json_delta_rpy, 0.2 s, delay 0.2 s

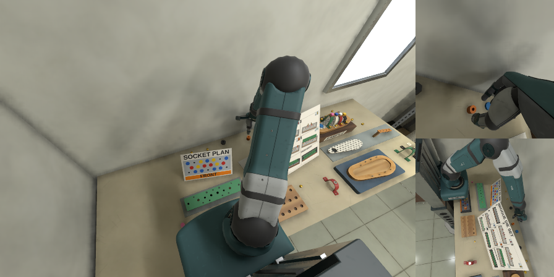R 502 -306 902, -18 4 -98, 85 -50 -17, 20, tips 15 22 124, 15 71 126, 6 43 74. Base. Head -23 52. Camera 9 143 1621, 57 -24 -79, -38 -92 0

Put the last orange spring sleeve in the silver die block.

{"arm": {"position": {"x": 0.7, "y": -1.2, "z": -9.2}, "grip": 0.21}}
